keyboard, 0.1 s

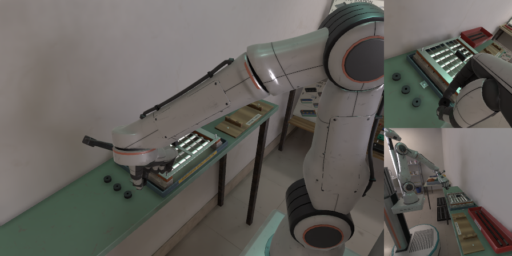R -152 612 605, -20 98 5, 28 0 96, 8, tips 22 45 176, 22 85 178, 9 64 90, -14 60 80, -31 59 73. Base. Camera 1570, -1 58 81, 100 2 0

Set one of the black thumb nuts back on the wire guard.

> d18 r3 w11 x8 thumb 1 2 -1 index 0 -1 0
